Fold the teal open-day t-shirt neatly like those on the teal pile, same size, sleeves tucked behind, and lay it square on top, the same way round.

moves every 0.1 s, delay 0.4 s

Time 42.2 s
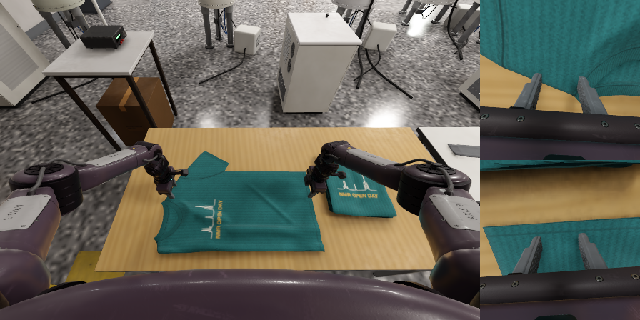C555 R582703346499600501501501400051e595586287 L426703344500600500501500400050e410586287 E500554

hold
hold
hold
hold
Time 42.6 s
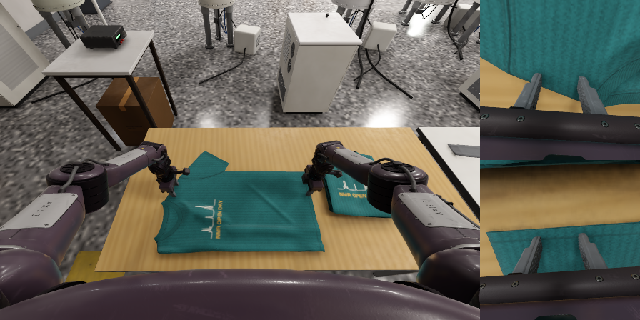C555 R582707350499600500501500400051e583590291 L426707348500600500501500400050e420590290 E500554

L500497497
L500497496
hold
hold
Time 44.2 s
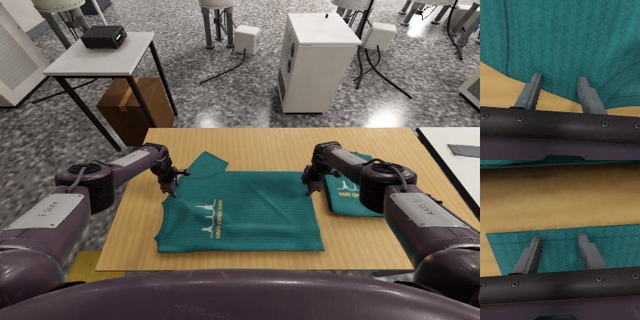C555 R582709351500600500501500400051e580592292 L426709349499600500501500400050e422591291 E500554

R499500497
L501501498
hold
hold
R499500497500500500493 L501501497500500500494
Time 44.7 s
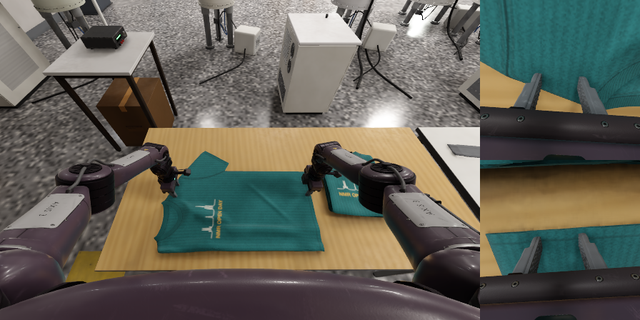C555 R582709351500600500501500400051e579592292 L426709349500600500501500400050e423591291 E500554

hold
R499500496
R499500496500500500504 L501502497
hold
L500501497
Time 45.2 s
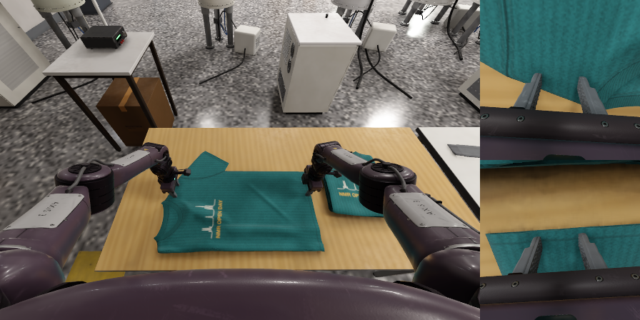C555 R582708351500600500501500400051e580592292 L426709349499600500501500400050e422591291 E500554

R500501496500500500497 L500501496500500500497
L500502495
R500500494500500500490 L500502495500500500495
R500500493500500500490 L500502494
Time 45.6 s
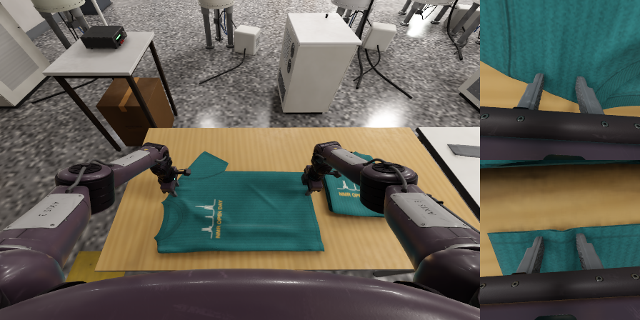C555 R582708351500600500501500400045e580592292 L426709349499600500501500400044e422591291 E500554

L500502494500500500497
R500501495 L500501494
R500500494500500500493 L500502494500500500495
R500500493 L500502494
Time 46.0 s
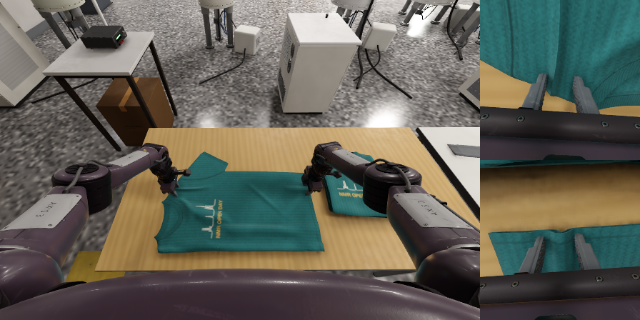C555 R582708350500600500501500400035e582591292 L426709348500600500501500400037e421591290 E500554

R500501494 L500502494500500500496
R500501495500500500496 L500501494
R500501494500500500492 L500502494500500500496
R500501494 L500502494
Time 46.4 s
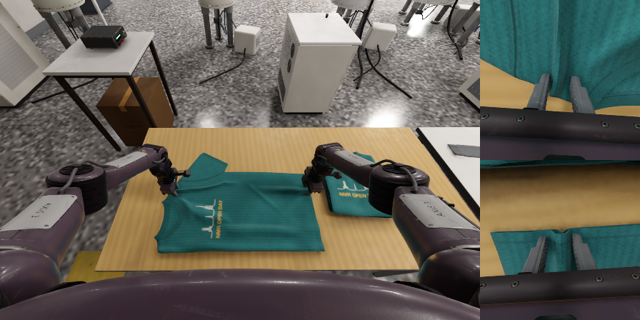C555 R582708349500600500501500400035e584591290 L426708347500600500501500400029e419591290 E500554

R500501494499500500497 L500502494500500500496
R500501494 L500502494
R500501494500500500496 L499502494500500500496
R500501494 L499501494
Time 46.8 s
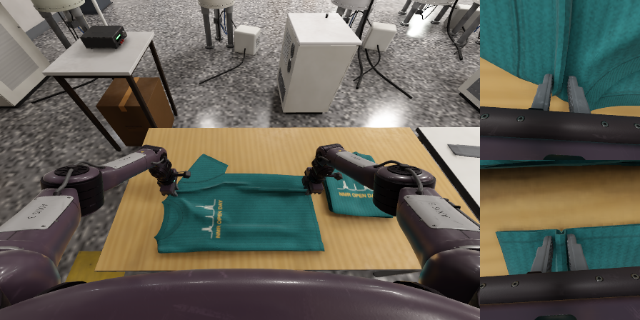C555 R582708348500600501501501400020e587591290 L426709346500600500501501400021e417590289 E500554

R500502494500500500493 L500502494499500500494
R499502493499500500494 L500502493499500500494
R499501493499500500495 L500502494
R500502493 L499502494500500500495
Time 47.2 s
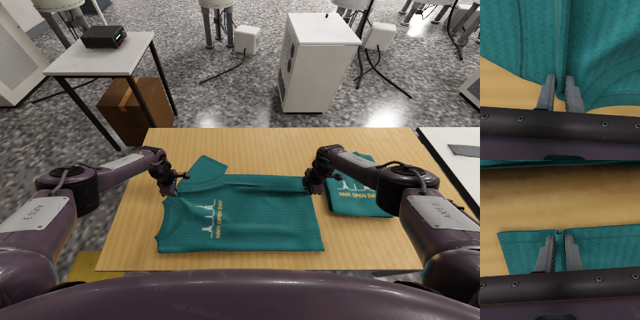C555 R582708347500600501501501400013e588590289 L426708345500600501501501400013e416590288 E500554

hold
L499502495
R500501495
hold
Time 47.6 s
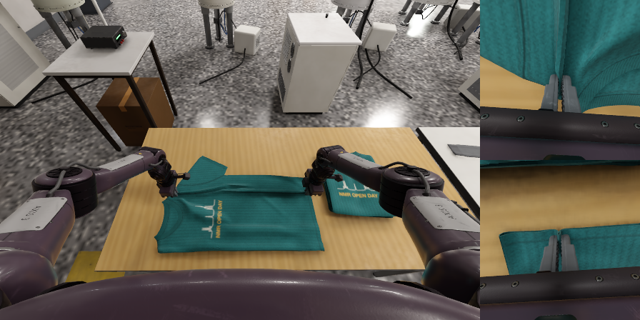C555 R582708346500600500501500400005e589590289 L426708344500600500501500400004e415590288 E500554

hold
hold
hold
R501498494 L499499494499500501500
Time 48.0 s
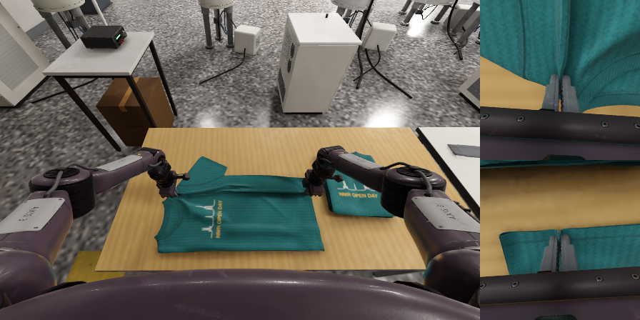C555 R582708345500600500501500400004e590590288 L426708343500600501501501400004e414590287 E500554

R501494491499501501500 L499495492498500501500
R500491491499501501500 L499491492
R500489491498500500500 L499489492499500500500
R501488491 L499488491498500500500
R501487491498500500500 L500487491
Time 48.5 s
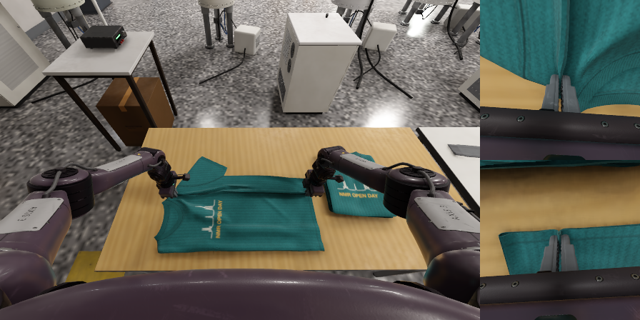C555 R582708344500600500501500400004e591590288 L426708342499600500501500400004e413590287 E500554

R501486490 L500486490498500500500
R501485489498500500500 L500486489498500500500
R500485487498500500500 L500485488498500500500
R500484486498500500500 L500484487498500500500
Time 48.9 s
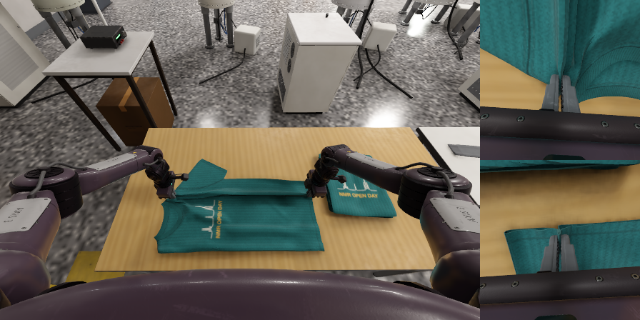C555 R582703341500600498501498400004e597587286 L426704339499600497501497400004e409587286 E500554

R501483486497500500500 L499483486497500500500
R501482485497500500500 L499482485497500500500
R500482484497500500500 L500482484497500500500
R500482483497500500500 L500482483497500500500
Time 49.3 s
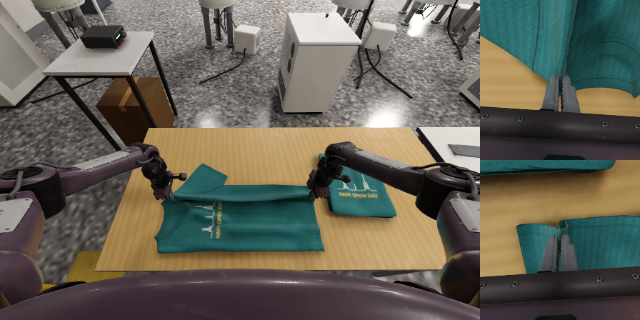C555 R582697336500600495501495400004e603584283 L426697334499600495501495400004e403584283 E500554

R500481483497500500500 L500481483497500500500
R500481482496500500500 L500481483497500500500
R500481482496500500500 L500481482497500500500
R500480481497500500500 L500480481497500500500
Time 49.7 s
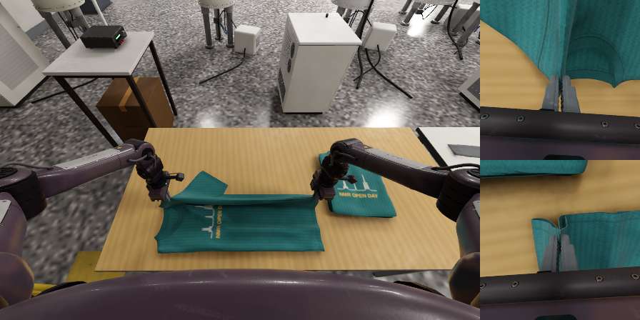C555 R582690330500600491501491400004e609580280 L426690328499600491501491400004e397580280 E500554

R500480481497500500500 L500480481497500500500
R501480481497500500500 L500480481497500500500
R500480481497500500500 L501480481497500499500
R500480481497500500500 L501480481497500499500e493490495
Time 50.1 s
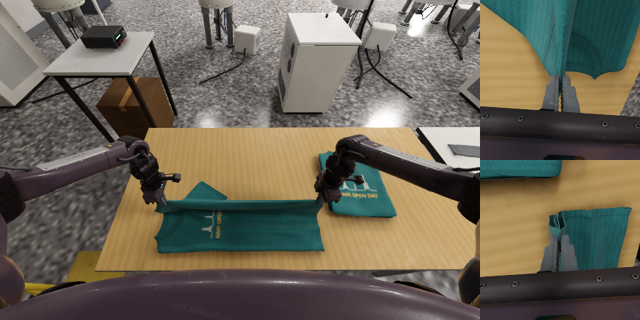C555 R583681323500599486501486401004e614576277 L426681321499599487501487401003e392576277 E500554

R500480481497500500500e507486496 L500480481497500500500e494486497
R500480481497500500500e507483497 L500480481497500500500e494485497
R501481481e507484496 L500481481e494485496
R501482481498500500500e506486495 L500482481498500500500e494486496
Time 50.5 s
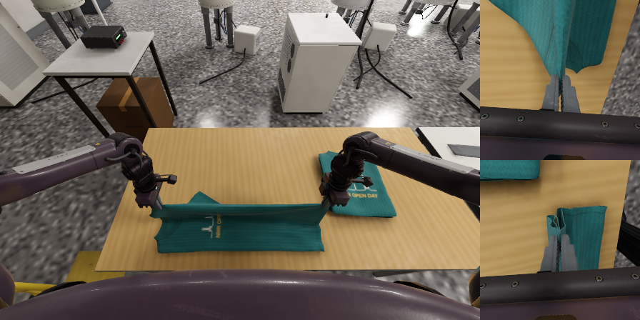C555 R583672315500599483501483402004e619572272 L426673313500598483501483402003e387573273 E500554

R500482482498500500500e505486495 L500482482498500500500e495486497
R500483482498500500500e505487495 L500483482498500500500e497486498
R500484483498500500500e504488495 L500484482498500500500e496487496
R500484483498500500500e504488495 L500484483498500500500e496488495
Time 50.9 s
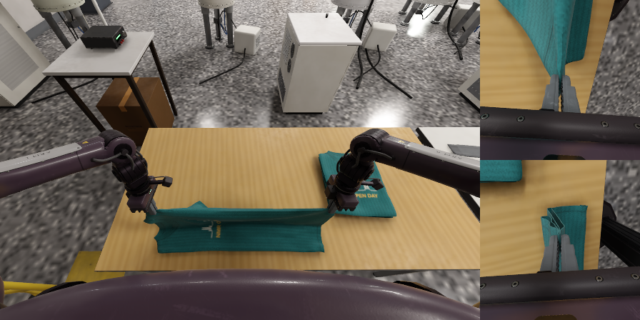C555 R583664307500598480501480402004e623565269 L426664305500598480501480402003e383566270 E500554

R501485483498500500500e504489494 L500485484e497489496
R501486484e504490494 L500486485499500500500e497490495
R500487485499500500500e503490495 L500487485498500500500e497489496
R500488486499500500500e502491496 L500488485e497489498
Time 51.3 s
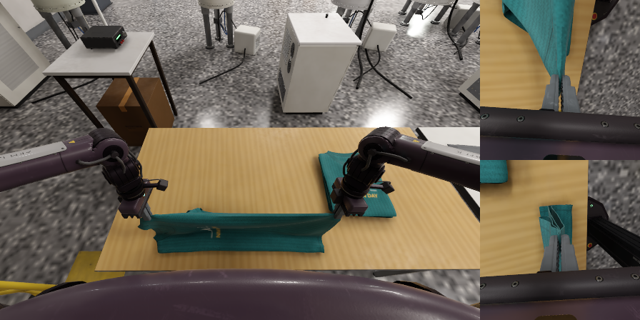C555 R583657300500597477501477403004e626559265 L427657298500597477501477403003e380560267 E500554

R500489487e503491496 L500489487e497490495
R500490488499500500500e502492496 L500490488499500500500e498492495
R500491489 L500492489e498494497
R500492489499500500500 L500493490
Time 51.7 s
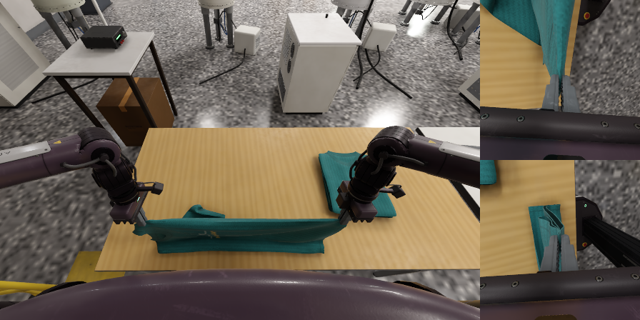C555 R583651293500597476501476403004e628554261 L427651292500597475501475403003e378554264 E500554

R501494491 L500493491
R500495493499500500500 L500494492499500500500
R500496495 L500496495
hold
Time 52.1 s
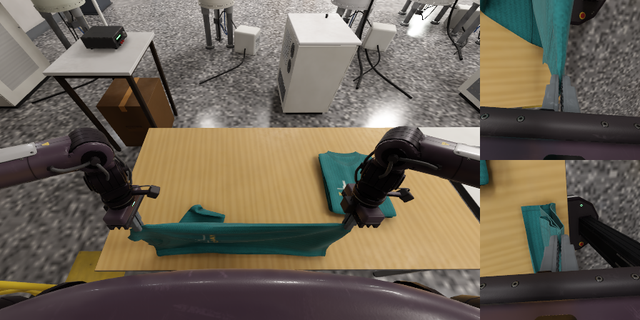C555 R583647289500597475500475403004e630551258 L427647287500597474502474403003e377551261 E500554

hold
hold
hold
hold
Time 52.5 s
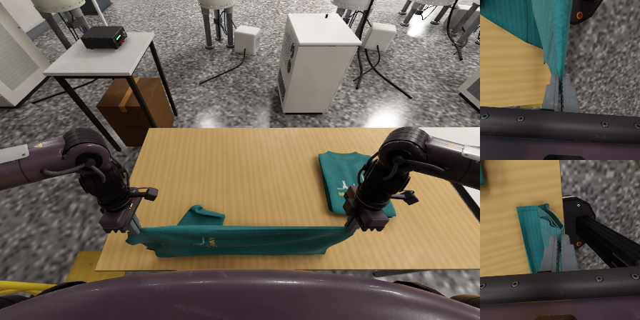C555 R583645286500597474500474403004e630551256 L427645285500596474502474404003e376551259 E500554

R500498498 L500500499
hold
L499500499
hold
